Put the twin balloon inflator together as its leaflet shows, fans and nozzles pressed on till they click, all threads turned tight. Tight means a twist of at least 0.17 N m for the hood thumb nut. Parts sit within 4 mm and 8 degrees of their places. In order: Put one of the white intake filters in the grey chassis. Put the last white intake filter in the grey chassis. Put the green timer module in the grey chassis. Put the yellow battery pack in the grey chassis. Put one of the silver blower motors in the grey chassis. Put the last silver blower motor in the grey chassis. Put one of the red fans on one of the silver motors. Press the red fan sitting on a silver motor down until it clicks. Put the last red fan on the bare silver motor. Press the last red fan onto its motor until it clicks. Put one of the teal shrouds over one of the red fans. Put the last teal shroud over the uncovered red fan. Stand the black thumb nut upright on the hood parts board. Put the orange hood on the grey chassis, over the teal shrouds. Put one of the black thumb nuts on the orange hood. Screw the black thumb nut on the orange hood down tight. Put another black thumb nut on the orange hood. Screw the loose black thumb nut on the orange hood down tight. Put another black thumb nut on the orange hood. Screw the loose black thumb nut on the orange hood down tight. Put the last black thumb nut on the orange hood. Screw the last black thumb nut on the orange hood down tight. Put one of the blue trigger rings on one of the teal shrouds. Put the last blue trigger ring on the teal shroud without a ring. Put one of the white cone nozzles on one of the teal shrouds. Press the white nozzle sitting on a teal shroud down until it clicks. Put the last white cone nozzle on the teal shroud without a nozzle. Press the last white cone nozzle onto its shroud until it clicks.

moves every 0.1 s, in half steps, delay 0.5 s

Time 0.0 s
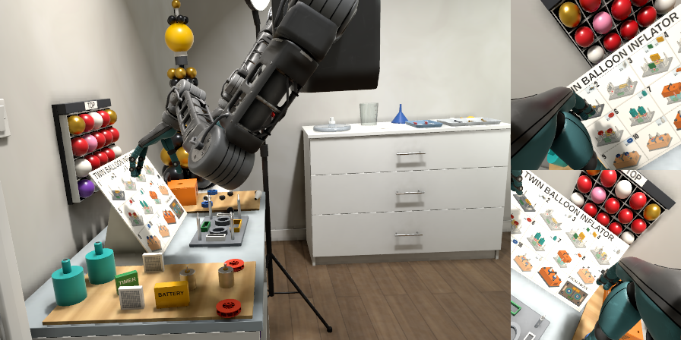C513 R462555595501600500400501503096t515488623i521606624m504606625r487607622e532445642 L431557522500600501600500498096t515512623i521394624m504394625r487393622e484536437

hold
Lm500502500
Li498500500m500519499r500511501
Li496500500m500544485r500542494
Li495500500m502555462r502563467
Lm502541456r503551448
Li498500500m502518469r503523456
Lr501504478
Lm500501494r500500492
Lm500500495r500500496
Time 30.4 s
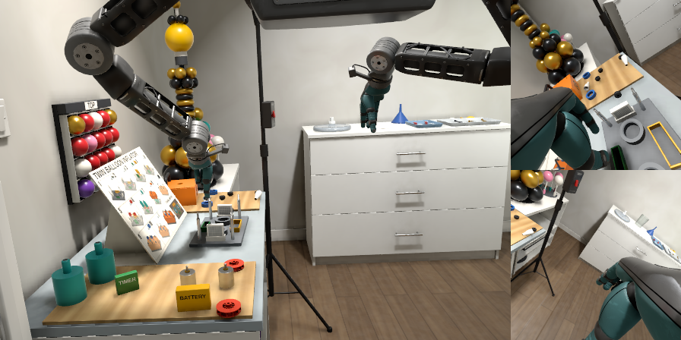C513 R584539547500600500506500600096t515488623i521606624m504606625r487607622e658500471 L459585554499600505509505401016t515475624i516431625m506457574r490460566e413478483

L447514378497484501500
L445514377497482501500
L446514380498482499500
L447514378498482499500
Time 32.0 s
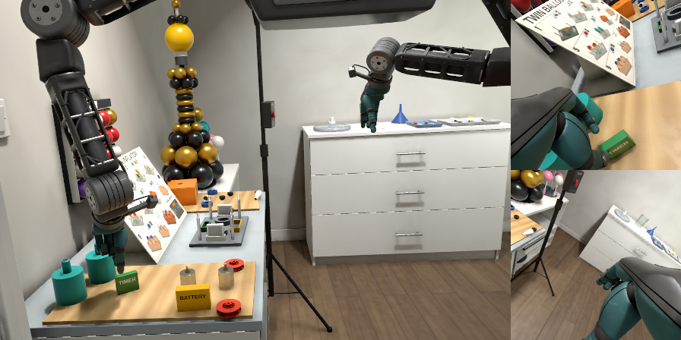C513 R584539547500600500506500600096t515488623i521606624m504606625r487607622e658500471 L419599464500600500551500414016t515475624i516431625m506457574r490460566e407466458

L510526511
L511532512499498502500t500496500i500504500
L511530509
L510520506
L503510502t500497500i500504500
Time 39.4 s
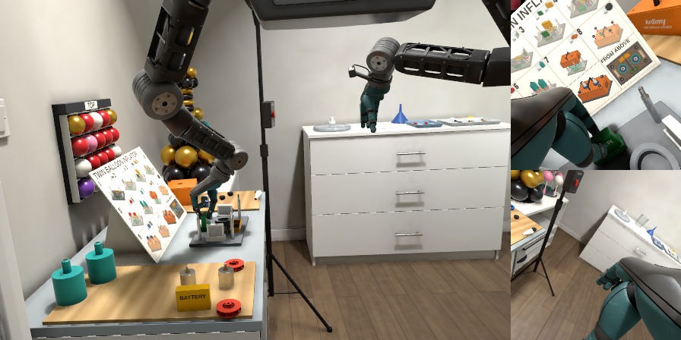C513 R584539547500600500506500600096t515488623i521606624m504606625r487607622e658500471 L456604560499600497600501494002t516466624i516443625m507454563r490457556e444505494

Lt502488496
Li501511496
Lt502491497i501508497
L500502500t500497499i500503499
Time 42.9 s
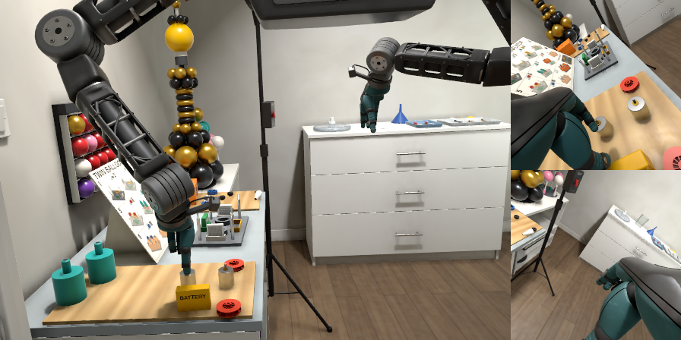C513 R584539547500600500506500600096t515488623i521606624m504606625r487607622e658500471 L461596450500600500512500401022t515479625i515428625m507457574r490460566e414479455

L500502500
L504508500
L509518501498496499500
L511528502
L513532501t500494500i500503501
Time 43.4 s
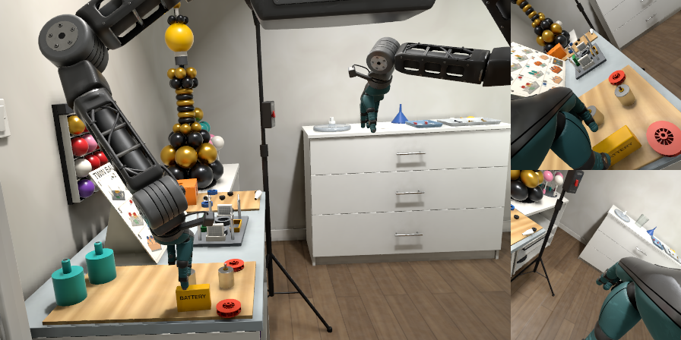C513 R584539547500600500506500600096t515488623i521606624m504606625r487607622e658500471 L461599445500600500505500400022t515479625i515428625m507457574r490460566e416481453

L511528502500498500500
L509520501t500494500i500504500
L504510500t500495500i500507500
Lt499495500i500507500
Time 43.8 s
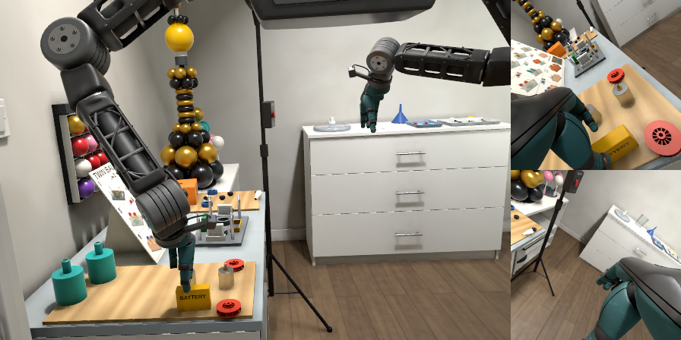C513 R584539547500600500506500600096t515488623i521606624m504606625r487607622e658500471 L462602445500600500507500400022t515479625i515428625m507457574r490460566e417483453

Lt499498500i500506500
Lt500501500i501507500
Lt501495498i501506498
Lt501487496i501511496m500500497r500500498
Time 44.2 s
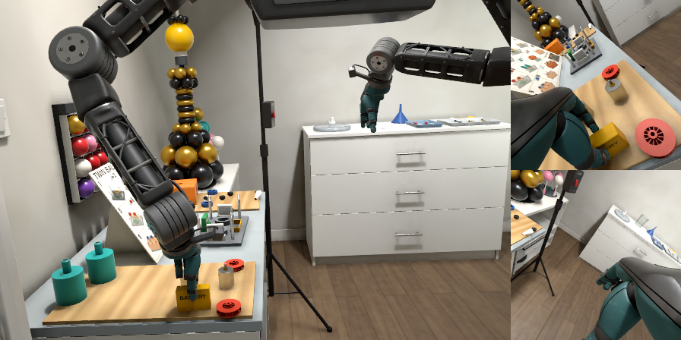C513 R584539547500600500506500600096t515488623i521606624m504606625r487607622e658500471 L464607445500600500508500400014t516473625i515431626m507457574r490460566e421487451

Lt502480494i502515494r500500497
Lt502480494i503516494m500500497
Lm500500497r500500497
Lt501482494m500500497r500500497
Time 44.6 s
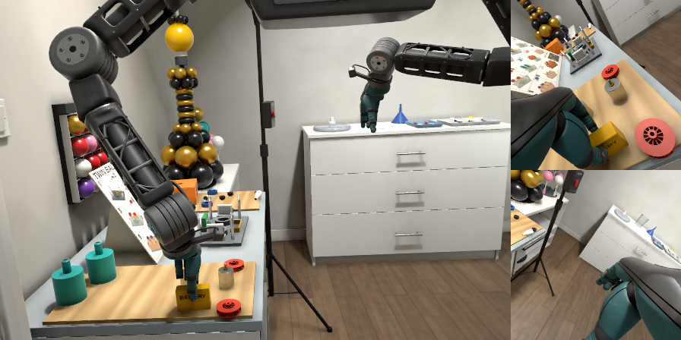C513 R584539547500600500506500600096t515488623i521606624m504606625r487607622e658500471 L464607445500600500508500400010t515472625i515437626m507457574r490460566e421487451

L500496500m500500497
L500484500i502517494m500500497r500500497
L498466499
L500444504500498500500t502483495m500500497r500499497
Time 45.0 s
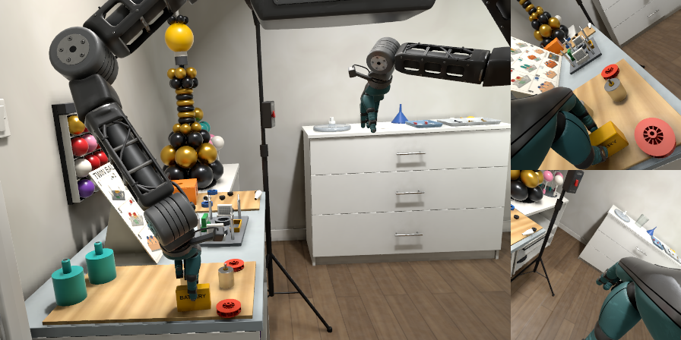C513 R584539547500600500506500600096t515488623i521606624m504606625r487607622e658500471 L464607445500600500508499400007t516469624i516438625m507456571r490460563e421487451

L502428515501494498500e465460521
L505436548502484497500m500500497r500499498
L509454582504472498500
L516470610503462495500
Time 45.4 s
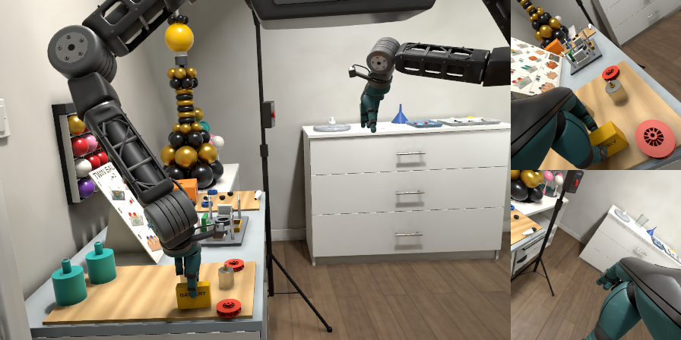C513 R584539547500600500506500600096t515488623i521606624m504606625r487607622e658500471 L464605445500600499508499400007t515469624i516437625m507456567r490460560e420486451

L518478621504456493500m500499499r500499499
L518482628503454492500
L517484629502454494500
L517482629502454494500e506516532
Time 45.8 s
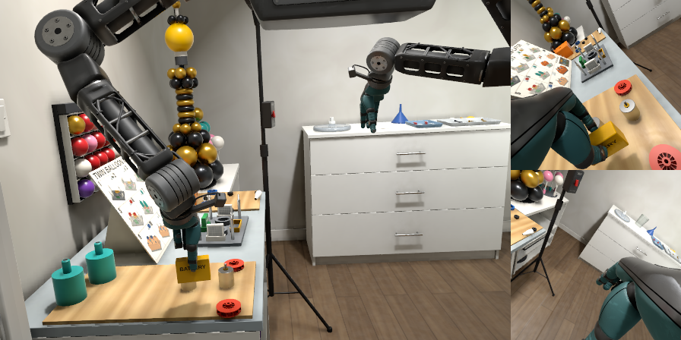C513 R584539547500600500506500600096t515488623i521606624m504606625r487607622e658500471 L465592452502600500516500401007t515469624i515438625m507456564r490458557e414479455

L518482628503454492500e510522533
L518482628501454491500e516528531
L518484628500454493500e521534530
L517482629500454493500e526540533
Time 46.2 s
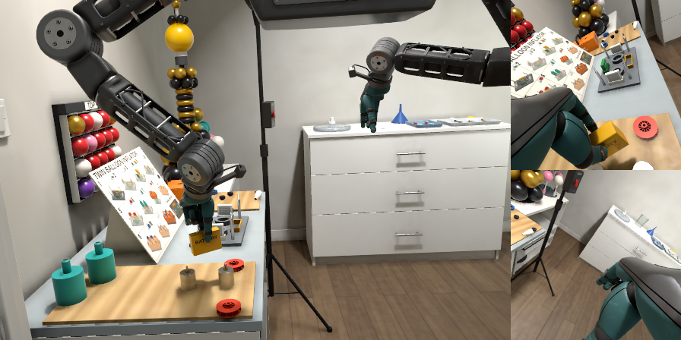C513 R584539547500600500506500600096t515488623i521606624m504606625r487607622e658500471 L469587478506600503547500412007t515469624i515438625m507455563r490457556e412477460

L518482628499454490500e532544535
L516482627499454490500e539548539
L516484627496454491500e548550545
L518486625496456491500e555550552
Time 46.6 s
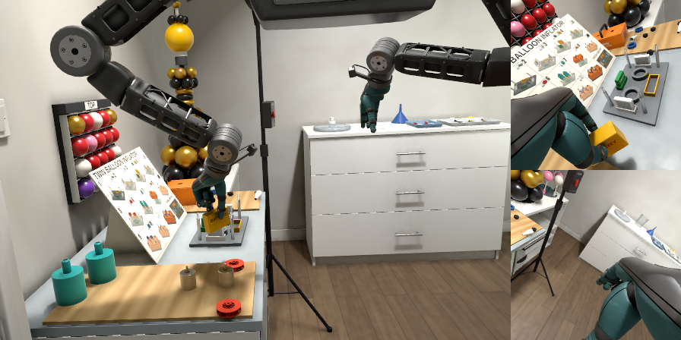C513 R584539547500600500506500600096t515488623i521606624m504606625r487607622e658500471 L473583505510599506574497433007t515469624i515438625m507455563r490457556e414482467

L517490618496460491500e558546554
L511514590498468492500e556540543
L506542558500478496500e550532529
L503568525e541526517
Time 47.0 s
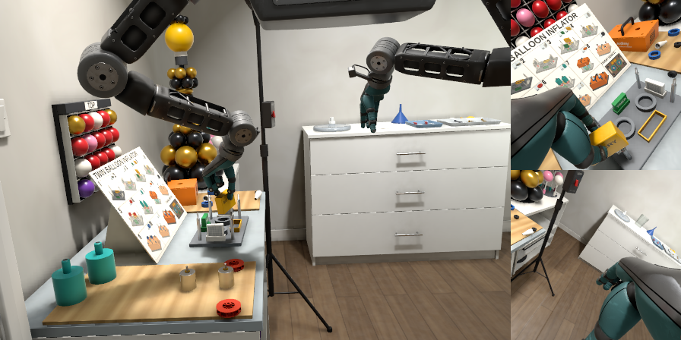C513 R584539547500600500506500600096t515488623i521606624m504606625r487607622e658500471 L477579533514598510592490462007t515469624i515438625m507455563r490457556e421491474

L502578508500498500500
L500568500
L499546497
L498522499
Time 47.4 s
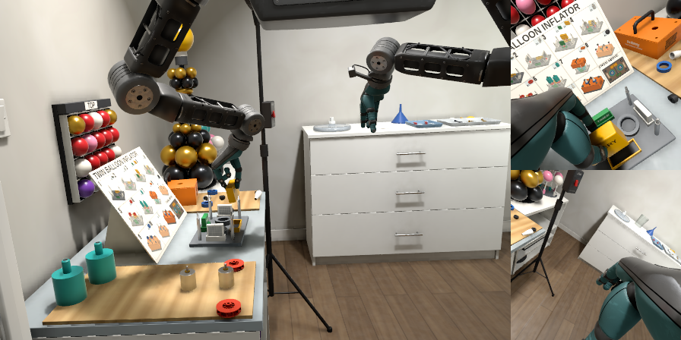C513 R584539547500600500506500600096t515488623i521606624m504606625r487607622e658500471 L480580555519598511598483488007t515469624i515438625m507455563r490457556e433501485

hold
hold
hold
L500500500
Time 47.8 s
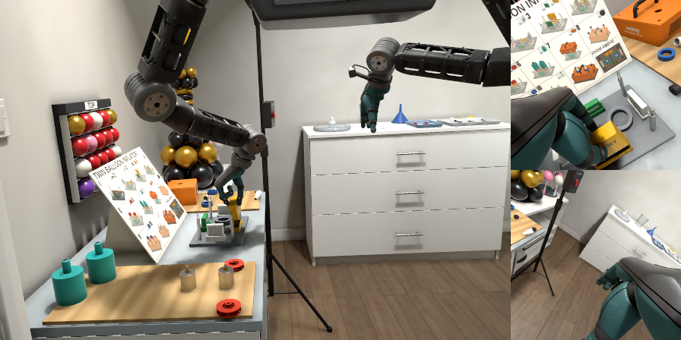C513 R584539547500600500506500600096t515488623i521606624m504606625r487607622e658500471 L480595557518598512598483490007t515469624i515438625m507455563r490457556e441506487

L500504500500498500500
L500508500498496499500
L501510503
L499508502
L497506501
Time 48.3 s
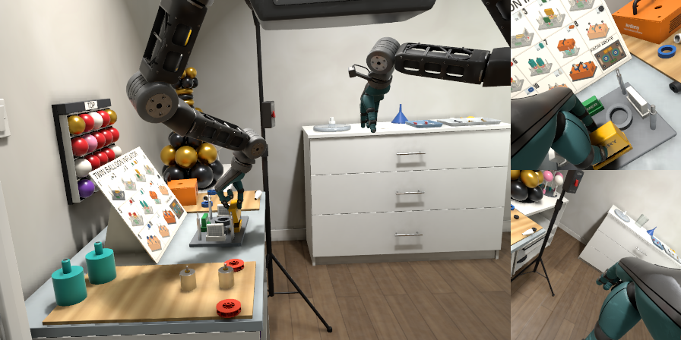C513 R584539547500600500506500600096t515488623i521606624m504606625r487607622e658500471 L480597557518598512598483490007t515469624i515438625m507455563r490457556e442507487

L496506500
L496504500
L497502501
L498502499499500502500
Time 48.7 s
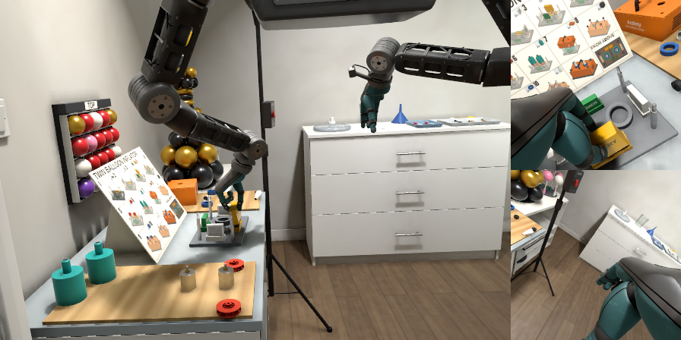C513 R584539547500600500506500600096t515488623i521606624m504606625r487607622e658500471 L480599557519598511598482492007t515469624i515438625m507455563r490457556e443507487

L501502498500498507500
L504502498500498512500
L508502498496498517500
L509502501493498519500
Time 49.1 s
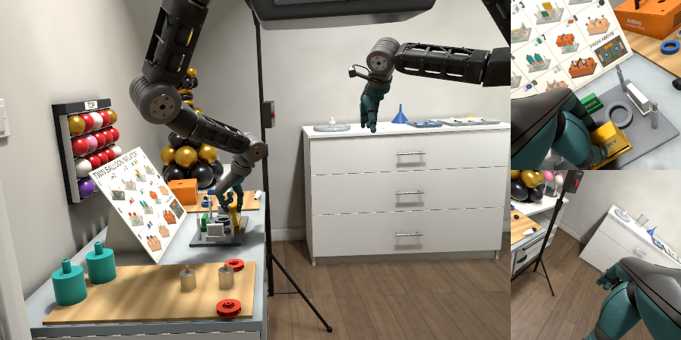C513 R584539547500600500506500600096t515488623i521606624m504606625r487607622e658500471 L480600557519598511598482492007t515469624i515438625m507455563r490457556e444507487

L508502505489498514500
L504504505486500510500
L501504506487500506500
L501506506489500502500
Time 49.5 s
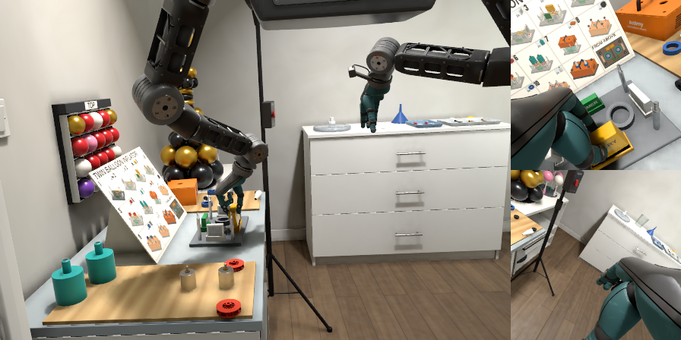C513 R584539547500600500506500600096t515488623i521606624m504606625r487607622e658500471 L480601557514598511599487493007t515469624i515438625m507455563r490457556e446508488

L501506506
L501506503
L502508501
L502508501
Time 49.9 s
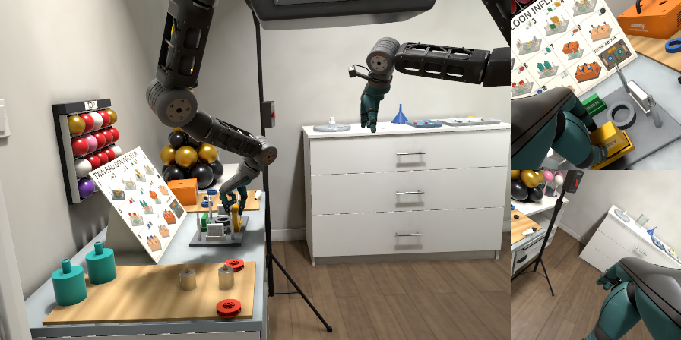C513 R584539547500600500506500600096t515488623i521606624m504606625r487607622e658500471 L481602557503600504600497495007t515469624i515438625m507455563r490457556e453510492

L502508501
hold
hold
L499510497
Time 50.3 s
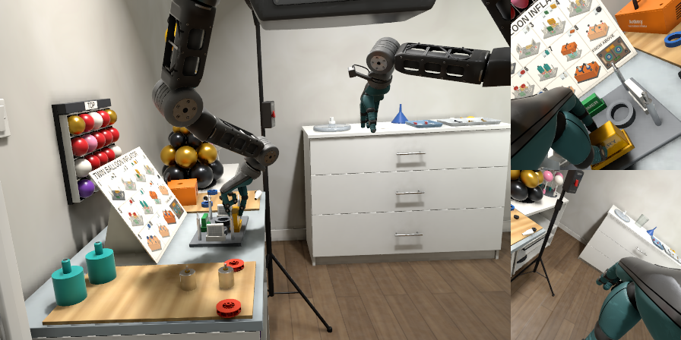C513 R584539547500600500506500600096t515488623i521606624m504606625r487607622e658500471 L481602558502600499600498495007t515469624i515438625m507455563r490457556e455511494

L500516496t504473490i504525490
L502520494t506465484i507533484
L500522493t505465483i502534482e506500506
L500522496t504464483i497535481
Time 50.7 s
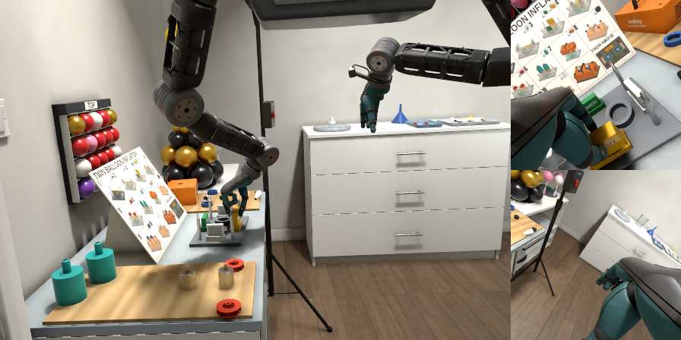C513 R584539547500600500506500600096t515488623i521606624m504606625r487607622e658500471 L481603558502600499600498495007t515469624i515438625m507455563r490457556e456511495

L500524488t509465484i504535482
hold
hold
hold
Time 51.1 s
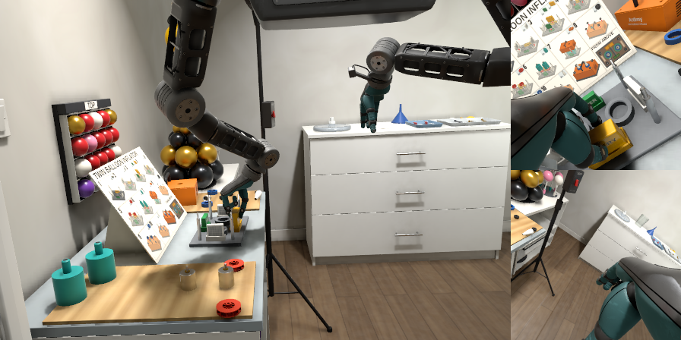C513 R584539547500600500506500600096t515488623i521606624m504606625r487607622e658500471 L481604558502600499600498495006t515468624i521438626m507455563r490457556e456511495

L498516485t512456475i509542475
L499518483t512454473i510543473
L499520483i510544472
Lr500499500
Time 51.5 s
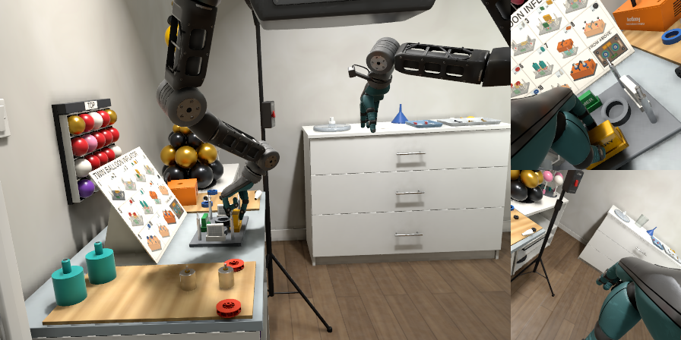C513 R584539547500600500506500600096t515488623i521606624m504606625r487607622e658500471 L481606559502600500600498495006t513468624i516438625m507455563r490457556e457511496

hold
L495516485
hold
hold
L498504492500500500500t505476491i504526490
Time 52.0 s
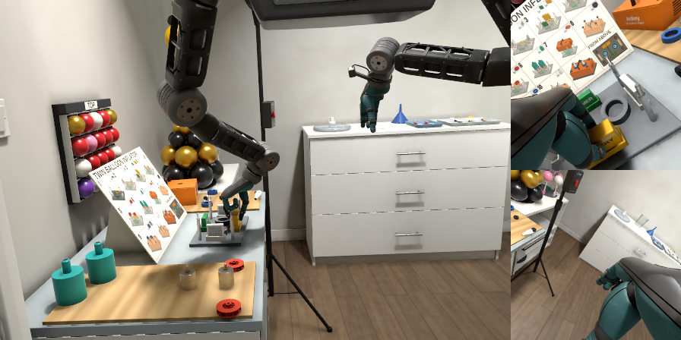C513 R584539547500600500506500600096t515488623i521606624m504606625r487607622e658500471 L481607558502600500600498494005t514466623i516437625m507455563r490457556e457511496

L499494497t499500500i500501500
L501494498t500502500i500498500
L503492499t500503500i500496500
L502482501t500508500i500494500m500501503r500501502
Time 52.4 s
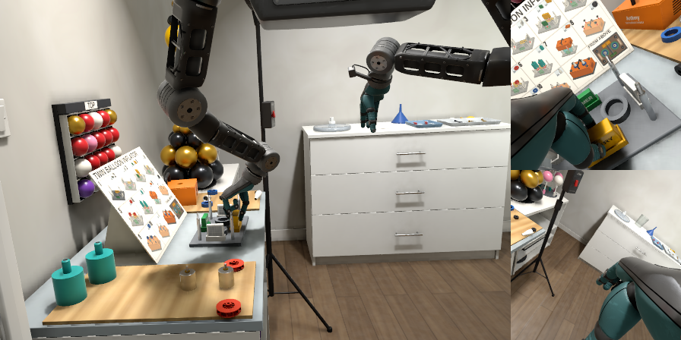C513 R584539547500600500506500600096t515488623i521606624m504606625r487607622e658500471 L482607558502600500600498494005t514466623i516436625m507455563r490456556e457511495

L498468499t501505500i500498500m500501505r500502504
L498450489500502500500t501514500i500487500m500501507r500501505
L497442472500504500500t501512501i500490500m499500506r500501505
L492460438500508500500m499500505r500501505e442486461
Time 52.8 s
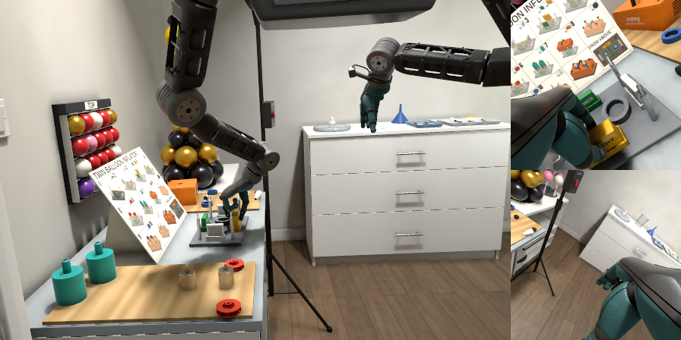C513 R584539547500600500506500600096t515488623i521606624m504606625r487607622e658500471 L481606558502600500600498494009t514469624i516435626m507455563r490456556e457511495

L487482404500514500500m500500504r500501504e437482446
L484498380499518502500r500501503e439480435
L484504373499518502500e445476434
L486508373500520500500m500500501e449472439
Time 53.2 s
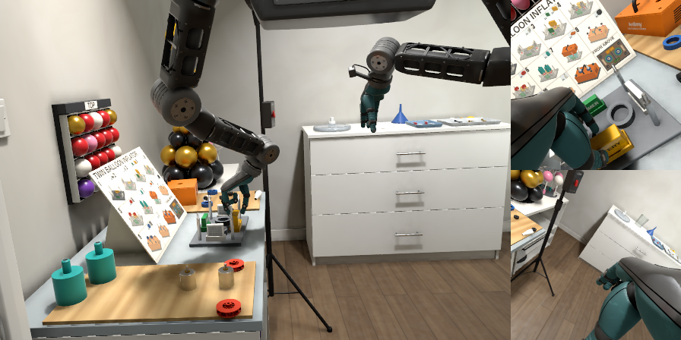C513 R584539547500600500506500600096t515488623i521606624m504606625r487607622e658500471 L482599557502600500600498494019t515476624i515428626m507457568r490458560e453510494

L486508373500520500500e453470444
L485506372500518500500e458470447
L485506372500518500500e463470450
L482506372499520502500e470470455
